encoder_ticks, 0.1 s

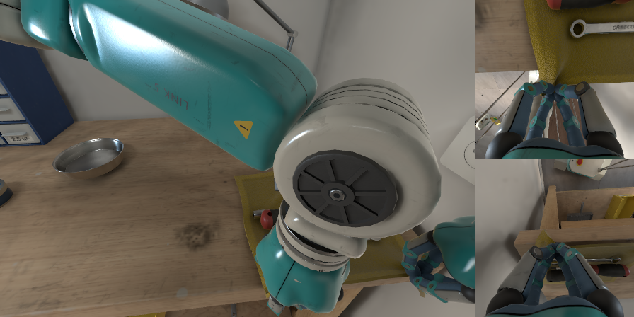R joints -3 6 -19 129 3 -109 -37, 321 -201 44, 25 7 -97, 51 84 19, 0, tips 0 -4 124, 5 0 125, 0 6 123, -7 0 123. L joints 77 10 -96 102 -112 75 80, 273 -26 42, 4 2 -100, 85 -53 2, 1, tips 0 10 120, 10 0 120, 0 -5 125, -4 0 125. Torso joints 588. Base. Camera 162 15 318, 80 14 -59, 17 -99 0
2010,2111,1835,3517,2087,805,1622,0,0,-4,124,5,0,125,0,6,123,-7,0,123,2920,2157,961,3206,778,2903,2953,1,0,10,120,10,0,120,0,-5,125,-4,0,125,588,0,0,2048

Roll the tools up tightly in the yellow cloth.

2038,2106,1841,3515,2086,807,1625,0,0,25,100,-35,0,86,0,-29,89,27,0,90,2930,2187,984,3197,818,2899,2903,0,0,-11,106,-21,0,95,0,33,86,33,0,86,588,0,0,2048
